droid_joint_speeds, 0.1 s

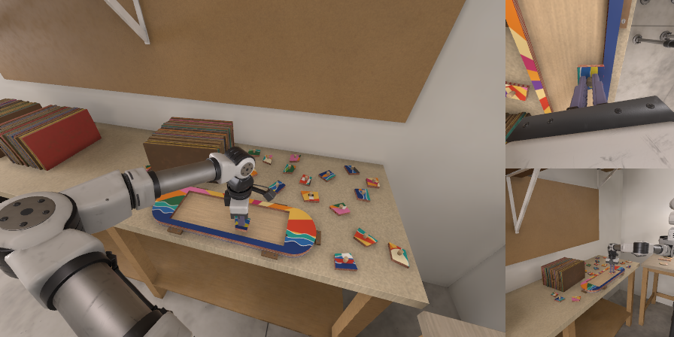R joints -75 103 97 117 81 78 41, 657 129 66, 0 0 -100, -99 -16 0, 10. Torso joints 684. Base. Head 11 39. Camera 254 16 607, 77 15 -63, 19 -98 0

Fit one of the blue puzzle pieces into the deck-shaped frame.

[-0.01, -0.04, 0.07, 0.01, 0.07, -0.05, 0.00, 1.00, 0.000, 0.000, 0.000, 0.00, 0.00, 0.00]
